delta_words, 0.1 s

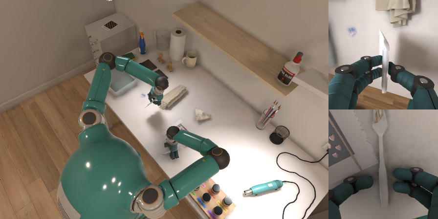R 75 1306 589, 0 100 0, 34 0 -94, 28, tips 0 -23 129, 12 22 130, -12 22 130. L -36 1166 863, -20 95 22, 62 30 -72, 0, tips 0 9 145, 12 -6 145, -12 -6 145. Base. Camera 1305, 2 82 57, 100 -3 0

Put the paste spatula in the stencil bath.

R down 2 tipaway 0 open 1t500500500i500500501m500500501 L right 0t500474483i500521488m500521488 B500500500
